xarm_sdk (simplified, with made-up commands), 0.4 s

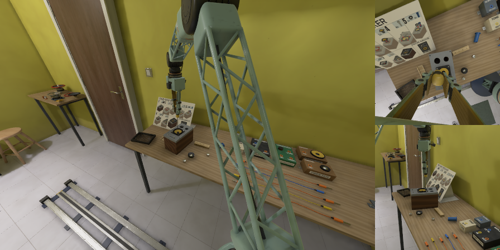R 880 -97 311, 0 0 -100, -98 -18 0, 30. Base. Head -24 32. Camera 61 174 722, 77 -34 -54, -40 -92 0
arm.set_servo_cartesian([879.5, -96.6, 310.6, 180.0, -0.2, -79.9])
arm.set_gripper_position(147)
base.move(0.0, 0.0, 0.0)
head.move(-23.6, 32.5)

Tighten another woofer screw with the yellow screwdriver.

arm.set_servo_cartesian([877.8, -95.4, 307.6, 180.0, 0.0, -117.4])
arm.set_gripper_position(107)
base.move(-0.1, 0.0, 0.0)
